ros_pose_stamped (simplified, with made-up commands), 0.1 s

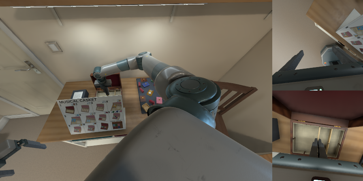R 636 -273 69, 0 -1 -100, -70 -71 1, 4. L 529 288 190, 0 0 -100, 0 -100 0, 128. Base. Head -50 52. Camera 105 -59 769, 39 -47 -79, -77 -64 0
right_pose: {position: {x: 0.6359, y: -0.2731, z: 0.0691}, orientation: {x: 0.925, y: -0.380, z: -0.001, w: 0.004}}
right_gripper: {position: 0.0038}
left_pose: {position: {x: 0.5295, y: 0.2879, z: 0.1897}, orientation: {x: 1.000, y: 0.000, z: -0.001, w: 0.001}}
left_gripper: {position: 0.1280}
base: {forward: 0.0000, left: 0.0000, turn_left: 0.000}
head: {pan: -0.871, tilt: 0.908}

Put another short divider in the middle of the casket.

right_pose: {position: {x: 0.6363, y: -0.2732, z: 0.0673}, orientation: {x: 0.925, y: -0.380, z: -0.001, w: 0.005}}
right_gripper: {position: 0.0001}
left_pose: {position: {x: 0.5294, y: 0.2879, z: 0.1896}, orientation: {x: 1.000, y: 0.000, z: -0.001, w: 0.001}}
base: {forward: 0.0000, left: -0.0002, turn_left: 0.000}
